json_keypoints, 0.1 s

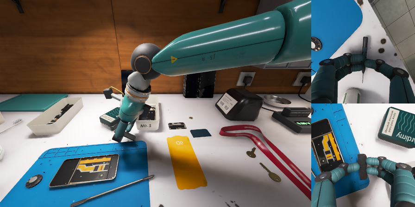R 474 100 792, 10 38 -92, 98 -19 2, 12, tips 0 -16 130, 12 14 131, -12 14 131. L 298 374 756, 2 -1 -100, -76 65 -2, 2, tips 0 11 130, 12 -8 131, -12 -8 131. Base. Head -1 29. Camera 199 -1 1047, 88 -1 -48, -1 -100 0
{"right": {"points": [462.8, 54.8, 902.4, 458.4, 102.9, 791.3, 490.2, 96.7, 792.1], "thumb": [0.0, -15.9, 129.6], "index": [11.5, 13.7, 130.7], "middle": [-11.5, 13.5, 131.0]}, "left": {"points": [295.7, 375.3, 876.2, 289.2, 381.5, 756.0, 306.0, 367.2, 756.4], "thumb": [0.0, 11.5, 129.8], "index": [11.5, -7.8, 130.7], "middle": [-11.5, -7.7, 130.9]}, "base": [0.0, 0.0, 0.000], "head": [-0.010, 0.498]}

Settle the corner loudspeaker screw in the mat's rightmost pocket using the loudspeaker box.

{"right": {"points": [473.7, 57.5, 899.1, 464.4, 111.6, 791.9, 484.4, 112.2, 792.3], "thumb": [0.0, -13.4, 127.6], "index": [11.5, 11.6, 129.9], "middle": [-11.5, 10.6, 129.5]}, "left": {"points": [295.8, 375.2, 876.2, 289.9, 380.8, 756.1, 305.3, 367.8, 756.4], "thumb": [0.0, 7.1, 127.0], "index": [11.5, -2.8, 127.7], "middle": [-11.5, -3.7, 128.8]}, "base": [0.1, -0.2, 0.000], "head": [-0.010, 0.495]}
